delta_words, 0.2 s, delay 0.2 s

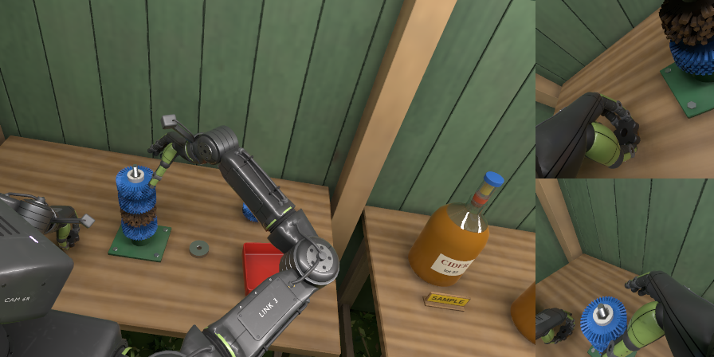R -172 638 726, -60 79 -11, -19 -1 98, 96, tips 15 -12 123, 21 104 125, 4 107 125, -13 107 122, -28 104 102. L -381 870 668, 0 100 0, 10 0 -99, 24, tips 14 -27 124, 27 -66 126, 4 -66 125, -10 -43 56, -22 -42 51. Base. Camera 1674, 10 66 75, 99 -15 0

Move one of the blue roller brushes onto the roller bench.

R left 36 down 42 near 6 tipleft 1 close 1t500499499i500502500m500500500r500499500l500500500 L up 1 close 15t500478493i496513496m501516493r500500500l501501501 B500500500
